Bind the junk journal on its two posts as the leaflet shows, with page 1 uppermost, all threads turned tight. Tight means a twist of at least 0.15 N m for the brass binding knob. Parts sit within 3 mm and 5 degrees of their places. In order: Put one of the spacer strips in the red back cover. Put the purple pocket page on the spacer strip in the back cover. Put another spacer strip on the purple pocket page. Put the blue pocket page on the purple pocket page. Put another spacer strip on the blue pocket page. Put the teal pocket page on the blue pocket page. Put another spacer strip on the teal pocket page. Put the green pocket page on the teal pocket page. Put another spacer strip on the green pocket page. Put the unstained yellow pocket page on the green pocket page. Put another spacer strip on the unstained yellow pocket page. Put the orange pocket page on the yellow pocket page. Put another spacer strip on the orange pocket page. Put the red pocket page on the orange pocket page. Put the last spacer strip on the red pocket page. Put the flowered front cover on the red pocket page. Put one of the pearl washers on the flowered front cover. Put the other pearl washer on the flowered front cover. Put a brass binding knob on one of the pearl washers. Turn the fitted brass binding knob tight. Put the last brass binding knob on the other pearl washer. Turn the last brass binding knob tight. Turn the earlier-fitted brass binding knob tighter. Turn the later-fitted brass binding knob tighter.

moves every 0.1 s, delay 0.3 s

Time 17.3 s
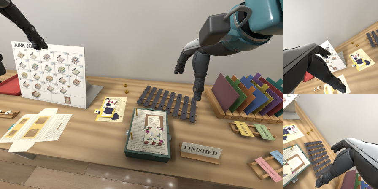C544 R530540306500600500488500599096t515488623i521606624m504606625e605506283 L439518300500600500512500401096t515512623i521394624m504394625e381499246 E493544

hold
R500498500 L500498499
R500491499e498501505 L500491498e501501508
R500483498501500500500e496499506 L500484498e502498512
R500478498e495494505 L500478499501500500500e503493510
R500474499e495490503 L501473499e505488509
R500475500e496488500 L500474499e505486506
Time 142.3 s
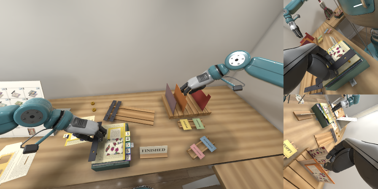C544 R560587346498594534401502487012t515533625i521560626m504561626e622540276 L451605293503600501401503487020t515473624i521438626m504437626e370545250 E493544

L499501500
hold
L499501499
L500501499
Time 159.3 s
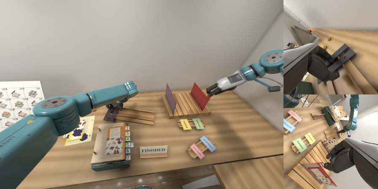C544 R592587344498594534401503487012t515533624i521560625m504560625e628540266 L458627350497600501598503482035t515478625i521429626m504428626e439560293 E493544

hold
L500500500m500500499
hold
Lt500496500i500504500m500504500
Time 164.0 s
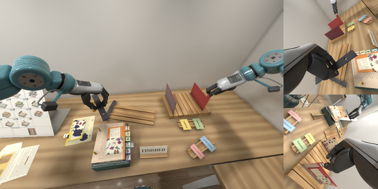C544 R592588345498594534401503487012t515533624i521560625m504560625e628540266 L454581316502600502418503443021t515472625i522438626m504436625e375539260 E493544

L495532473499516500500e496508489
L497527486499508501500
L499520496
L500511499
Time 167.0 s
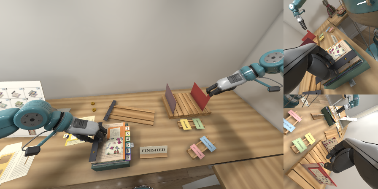C544 R592588345498594534401503487012t515533624i521560625m504560625e628540266 L451606293503600501402503481021t515473625i522438626m504436625e369548248 E493544

R500505502 L500503500500499500500
R499511504 L500506500
R499514505 L500507500
R500515505 L500507500
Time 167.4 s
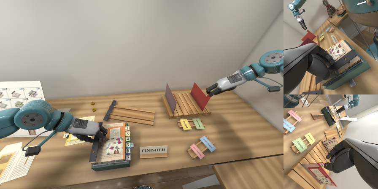C544 R592588345498594534401503487012t515533624i521560625m504560625e628540266 L451606294503600501402503481021t515473625i522438626m504436625e369548248 E493544

R501513505 L500505500
R500511504 L500503500
R500506502
hold
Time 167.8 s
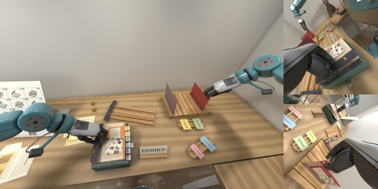C544 R592594347498594534401503487012t515533624i521560625m504560625e627541268 L451609293503600500402503480021t515473625i522438626m504436625e370549248 E493544

R500500500
hold
Rt501503500i500497500m500498500 Lt501494499i499504499m500501500
Rt501505500i500495500m500496500 Lt500498500i500501500
Rt500505500i500495500m500495500 Lt500501500i500499500m500499500
Rt500505500i500495500m500495500 Lt500501500i500499500m500499500
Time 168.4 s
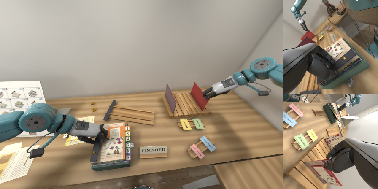C544 R592596348498594534401503487012t515533624i521560625m504560625e626542269 L451609293503600500402503480021t515473625i522438626m504436625e370550248 E493544

Rt500504500i500495500m500495500 Lt500502500i500498500m500498500
Rt500505500i500495500m500495500 Lt500502500i500497500m500497500
Rt500503499i499498499m501500500 Lt500505500i500493500m500494500
Rt501509496i499495497m501499498 Lt500503500i500493500
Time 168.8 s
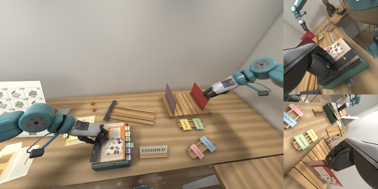C544 R592596348498594534401503487002t515538624i521555626m504555625e626542269 L451609293503600500402503480023t515474625i522437626m504435626e370550248 E493544

Rt501513494i499493496m501498497
Rm500497498 Li500498499
Ri499492497m500496499
Rt501511496
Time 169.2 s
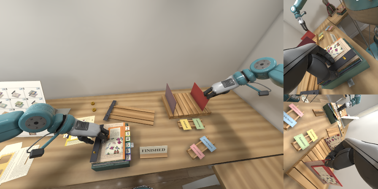C544 R592596348498594534401503487000t515540624i521553625m504553625e626542269 L451609293503600501402503480033t515478625i522430626m504429626e370550248 E493544

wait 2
L500498500
L500495500
L500489500
R500496500 L500476501
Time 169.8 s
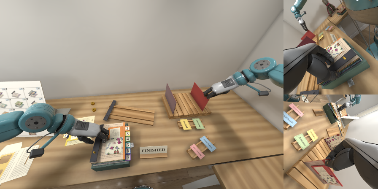C544 R592596348498594534401503487000t515541624i520552625m504553625e626542269 L451609293503600500402503480035t515478625i522428625m504428626e370550248 E493544

R499491500 L500464504500498500500
R499483499 L500459518500490500500
R499476499 L501460534500481500500e505483515
R497465499499502500500e501489499 L502463546500474500500
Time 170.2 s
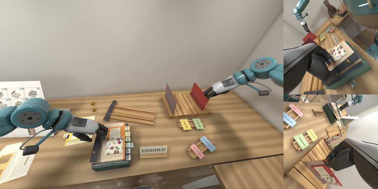C544 R592595348498594534401503487000t515541624i520552625m504553625e626542269 L451601294503600501402503480035t515478625i522428625m504428626e369548248 E493544

R493457497497505499500e500486501 L503467550500469500500
R483457489490511498500 L502472549500467500500
R474462482484518498500 L502476547500467500500
R470467480480522497500 L501481544501467500500
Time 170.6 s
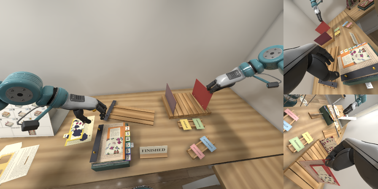C544 R591582347499594533401503489000t515541624i520552625m504553625e626539268 L452585309503600501413503451035t515478625i522428625m504428626e371541253 E493544

R469471481479524497500 L501485541501467500500
R468475482479525497500 L500490538501467500500
R469478483479524497500 L500495535501468500500
R469482484478524497500 L500500531500468501500e524493524
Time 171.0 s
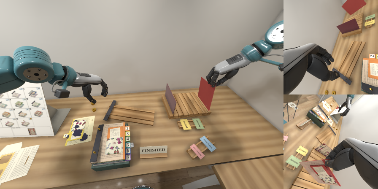C544 R580567339509599508401507514000t515541624i520552625m504553625e626534270 L452575329502600502446503416035t515478625i522428625m504428626e378536265 E493544

R469485485478525497500 L499504528500467501500e525493523
R469488486479524497500e487487515 L499508524501467500500e515497514
R470492487479524497500e487488514 L499513521501467500500e527503521
R470495489479524497500e487491514 L498517518500467501500e531506522
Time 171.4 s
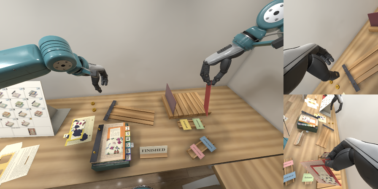C544 R567558330510596474413521544000t515541624i520552625m504553625e621529277 L452573343501600502491502400035t515478625i522428625m504428626e387533275 E493544

R470500490478524497500e487495513 L498523515500467501500e530508519
R470503491478525498500e488498513 L498527511500467501500
R470506491479525497500e489498511 L497530508500468500500
R470509493479524497500 L497535505500468500500
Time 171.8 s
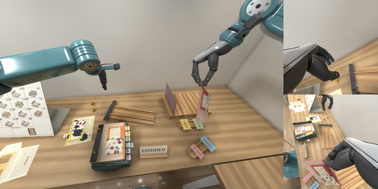C544 R554554324500583443433542561000t515541624i520552625m504553625e615524283 L451579352499600503539503408035t515478625i522428625m504428626e399533284 E493544

R470512494479524497500i500493497m500496497 L496539502501468500500
R470517495479524497500 L496544499501468501500
R470519495479524497500 L495546496500469500500
R470522495479524497500 L496544494500473500500
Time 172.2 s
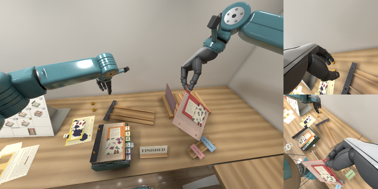C544 R540556320479561424459565564000t515541624i520552625m504553625e610524288 L450593355498600501577502437035t515478625i522428625m504428626e412539291 E493544

R470526496479524496500 L497540494500479500500
R470529497479524496500e491509508 L498531496500488500500e515515500
R470532499479525497500 L499522498500495500500
R469535500479525497500 L500511500
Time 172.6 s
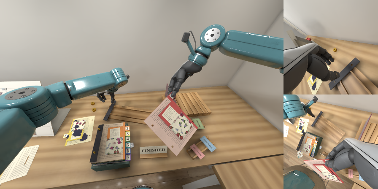C544 R526564317453538420483585550000t515541624i521552625m504553624e607527292 L448612353497600500597503475035t515478625i522428625m504428626e424551293 E493544

R469538500479524497500 L500504500
R469540501480523496500
R471540502482522496500e485518510
R475538501486517498500e485517509
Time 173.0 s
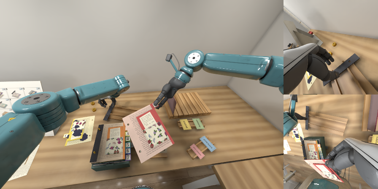C544 R511578317428517433501597523000t515540624i521552625m504553624e602533297 L448620353497600500598503483035t515478625i522428625m504428626e429556293 E493544

R479535500491511499500
R485527500496505499500
R490519500
R495510499
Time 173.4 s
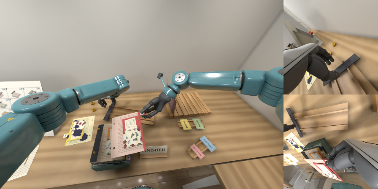C544 R499594318412506452508600497000t515540624i521552625m504553624e596541301 L448619352497600500598503482035t515478625i522428625m504428626e429556293 E493544

hold
hold
hold
R496499500499501502500
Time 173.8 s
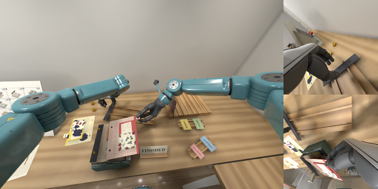C544 R495601318411506455509599495000t515540624i521552625m504553624e592546303 L448619352497600500598503482035t515478625i522428625m504428626e429556293 E493544

R491499499498501503500
R485500497497500505500
R481500496496500505500
R480500497497501504500e489514502
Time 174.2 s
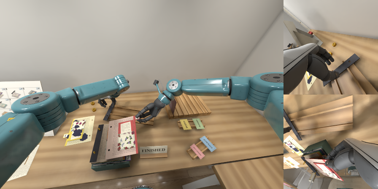C544 R494601318411504455507600494000t515540624i521552625m504553624e592546303 L448619352497600500598503482035t515478625i522428625m504428626e428556293 E493544

R481501497e489511503
R484502498
R487501499
R492500499
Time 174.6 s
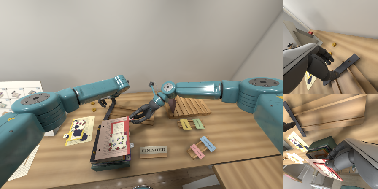C544 R486601317410497456501599490000t515540624i521552625m504553624e588551304 L448620352497600500598503482035t515478625i522428625m504428626e429556293 E493544

hold
hold
hold
R501502501
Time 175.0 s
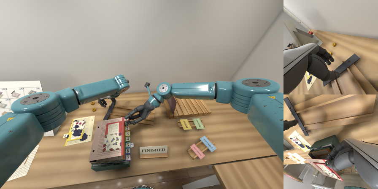C544 R481601316410497456501599490000t515540624i521552625m504553624e584553305 L448619352497600500598503482035t515478625i522428625m504428626e428556293 E493544

R501504501
R500505500
R500505500
hold
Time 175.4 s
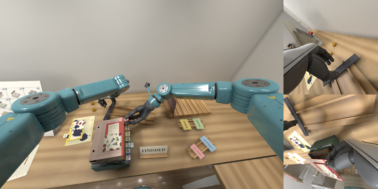C544 R482602317410497456501599490000t515540624i521552625m504553624e584553305 L448619352497600500598503482035t515478625i522428625m504428626e428556293 E493544

R501502500
R500501500
R499501501
R499501500
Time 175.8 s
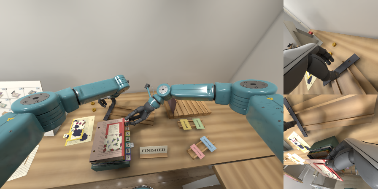C544 R482603317410497456501599490000t515540624i521552625m504553624e584554305 L448619352497600500598503482035t515478625i522428625m504428626e428556293 E493544

R500501499
R500501499
R500501500
hold
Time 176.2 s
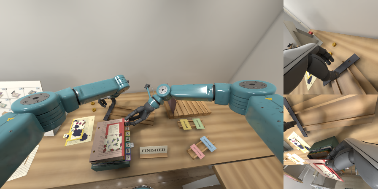C544 R481604317410497456501599490000t515540624i521552625m504553624e583554305 L448619352497600500598503482035t515478625i522428625m504428626e428556293 E493544

hold
hold
R500500500500499499500 L500506500
R500501500 L499512500
R501501500500500499500 L499515500501501501500
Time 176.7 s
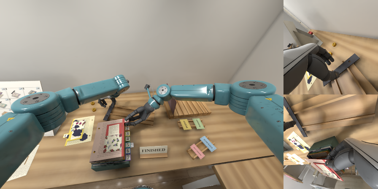C544 R481604316410497456501599490000t515540624i521552625m504553624e583554305 L448619352497600500598503482035t515478625i522428625m504428626e428556293 E493544

R501501500500500498500 L499515500
R499501501 L499513500500500500500
R498502501501500498500 L500510500
L500507500
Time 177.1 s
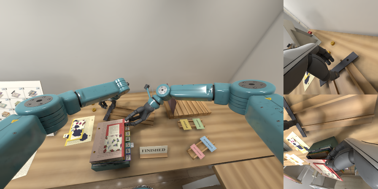C544 R482605316411498455503599490000t515540624i521552625m504553624e583554305 L447624352497600501598504482035t515478625i522428625m504428626e429558293 E493544

R500500499500499499500t502512496i500494498m500497499 L500504500
L500502500
hold
hold
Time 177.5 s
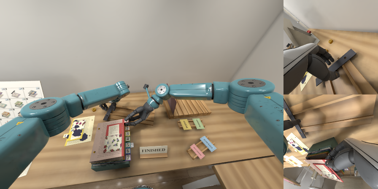C544 R481605317411501455505599491000t515540624i521552625m504553624e582553306 L447628352497600501598503482035t515478625i522428625m504428626e431561292 E493544

hold
Rt501506498i500497499m500498499 Lt500493499i500504500m500506499
Rt500500499i499500500m500499500
R500499500t500499500i500501500m500501500 L500499500t500494500m500506500
R500498500t500499500i500502500m500502500 Lt500496500i500504500m500505500
R500497500t500499500i500503500m500503500 Lt500496500m500505500
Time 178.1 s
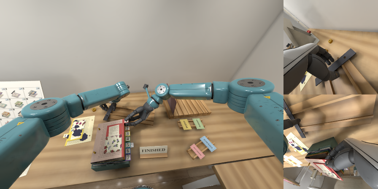C544 R481605316411501455506599491000t515540624i521552625m504554625e582553306 L447628352497600501598503482032t515477625i522429625m504430626e431561292 E493544

R501498501t500498500i500503500m500503500 Lt500501500i500504501m500500499
R506498503t500496500i500506500m500505500 Lt500498499i499500500m500501499
R513498507t500496500 L500499500t501494498i499502499m500502499
R518498509 L500496500
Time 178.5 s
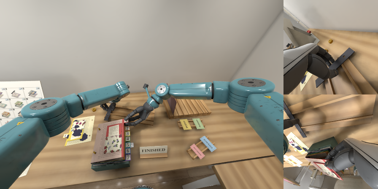C544 R481604316411501455506599491002t515538624i521555625m504556625e582553306 L447628352497600501598503482021t515471625i522434625m504436626e431561292 E493544

R520498510 L500490500
R516493508t501499500 L500479500t500495499m500503499
R511485506 L500468501500502500500e490481503
R507474504 L502458504500510500500e485474503
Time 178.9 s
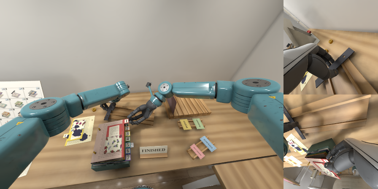C544 R486604319411501455506599491011t515534624i521560625m504561625e585552305 L447627352497600501598503482021t515471624i521434625m504436625e430561292 E493544

R506467504503498500500 L504453506500518500500e480471502
R511474507509490503500 L506452506500525500500e476470499
R517486512516482506500 L506453506500530500500
R520494515519478507500 L505456504499532500500
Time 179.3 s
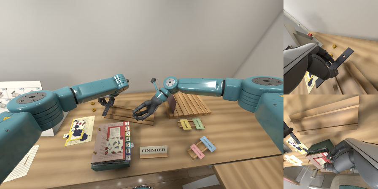C544 R491598322411501455506599491012t515533624i521561625m504561625e589549304 L447615353497600501597503476021t515471624i521434625m504436625e426554293 E493544

R519498515521477508500 L505461501499531500500
R519498514521477508500e492498504 L504465498500531500500
R519498514521477508500e492496504 L504469495500531500500
R518497514521476507500 L503473491500531500500t499495499
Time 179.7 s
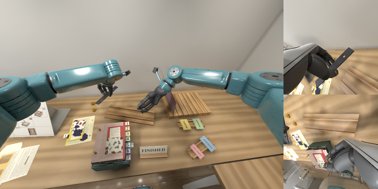C544 R498590326423506437499599512012t515533624i521561625m504561625e589546304 L450595356497600502579503438021t515471624i521434625m504436625e415542292 E493544

R518497514521476507500 L503477489499531500500e471488483
R518496514521477508500 L502481486499532500500e472490482
R517495514521477508500 L502485483500532500500e473495481
R517495514521477508500 L502489480500531499500e474499480
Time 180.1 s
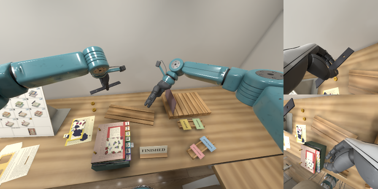C544 R507590331447522418479590538012t515533624i521561625m504561625e585545306 L452581353498600503543504410021t515471624i521434625m504436625e403535287 E493544

R516495513521476508500 L501492477499531499500
R517495512521476507500 L500497474499531500500
R516495513521477507500 L500501471500531500500
R517495513521477508500 L499506468500532500500
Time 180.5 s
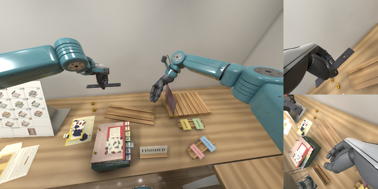C544 R516589337472544415453572552012t515533624i521561625m504561625e583544307 L453574346500600504497504400021t515471624i521434625m504436625e391532279 E493544

R517494513521477508500 L498509465499532500500
R517494513521477508500 L498513462499531500500
R516494513521476507500e507493497 L498517460499531500500
R515494512521476507500 L498521457499532500500
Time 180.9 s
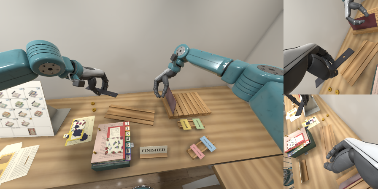C544 R524588343494567426428548550012t515533624i521561625m504561625e583542307 L453574334501600504452504412021t515471624i521434625m504436625e381535269 E493544

R516493512521477508500 L497525454499532500500e487510478
R516494513521477508500 L497529452499531501500e488509478
R516494513521477507500 L496531453499528501500
R516494512521477507500 L497532461499522500500
